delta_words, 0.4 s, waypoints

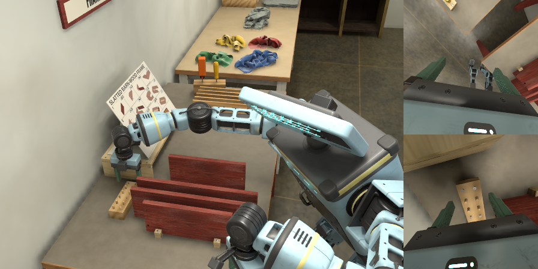R -332 1035 1263, 0 100 0, 97 0 -23, 79. L 73 849 623, -1 100 1, -36 -1 93, 110. Base. Camera 1117, -2 55 84, 100 3 0

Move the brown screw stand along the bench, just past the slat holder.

R down 56 cw 1 L right 0 B500500500
